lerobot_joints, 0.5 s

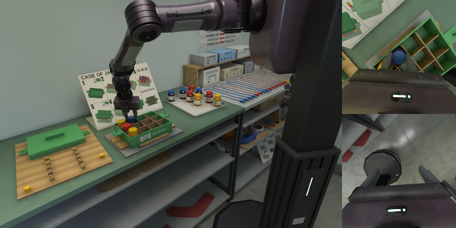R joints -32 -3 5 117 -2 -85 -4, 285 -245 805, 0 0 -100, 0 -100 0, 110. L joints 85 106 -122 88 -36 13 -120, 301 609 887, 34 -9 -94, -25 -97 0, 37. Torso joints 830. Base. Camera -658 542 1349, 89 -12 -43, -15 -99 -4
{"right_j1.pos": -31.7, "right_j2.pos": -3.1, "right_j3.pos": 5.2, "right_j4.pos": 116.7, "right_j5.pos": -1.7, "right_j6.pos": -84.9, "right_j7.pos": -4.4, "right_grip.pos": 100, "left_j1.pos": 85.3, "left_j2.pos": 106.4, "left_j3.pos": -122.3, "left_j4.pos": 87.8, "left_j5.pos": -35.6, "left_j6.pos": 13.1, "left_j7.pos": -120.0, "left_grip.pos": 33, "t1.pos": 829.9, "forward.pos": 0.0, "left.pos": 0.0, "turn_left.pos": 0.0}

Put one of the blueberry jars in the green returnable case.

{"right_j1.pos": -31.7, "right_j2.pos": -3.0, "right_j3.pos": 5.1, "right_j4.pos": 116.7, "right_j5.pos": -1.6, "right_j6.pos": -85.0, "right_j7.pos": -4.3, "right_grip.pos": 100, "left_j1.pos": 85.2, "left_j2.pos": 106.4, "left_j3.pos": -122.5, "left_j4.pos": 87.8, "left_j5.pos": -35.3, "left_j6.pos": 13.1, "left_j7.pos": -119.9, "left_grip.pos": 44, "t1.pos": 829.8, "forward.pos": 0.0, "left.pos": 0.1, "turn_left.pos": 0.0}
